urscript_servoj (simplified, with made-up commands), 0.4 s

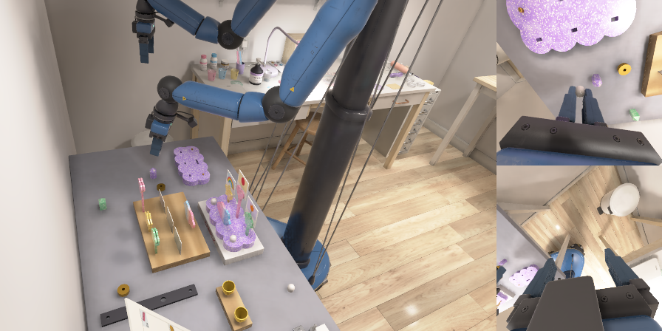R joints 19 24 90 0 -114 -11, 540 -374 249, 0 0 -100, -14 -99 0, 94. L joints -28 12 77 -4 -77 16, 502 6 84, 21 -4 -98, 21 98 1, 17. Torso joints 831. Base. Camera 464 910 742, -23 -76 -61, -97 18 14
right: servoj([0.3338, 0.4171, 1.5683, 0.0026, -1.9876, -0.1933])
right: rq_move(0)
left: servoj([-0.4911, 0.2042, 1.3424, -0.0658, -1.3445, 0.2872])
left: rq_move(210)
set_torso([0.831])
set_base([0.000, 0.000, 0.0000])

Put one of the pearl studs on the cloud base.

right: servoj([0.3336, 0.4177, 1.5667, 0.0026, -1.9865, -0.1931])
left: servoj([-0.6793, 0.0922, 1.4739, -0.0553, -1.3616, 0.2518])
left: rq_move(255)
set_base([0.000, 0.000, -0.0002])
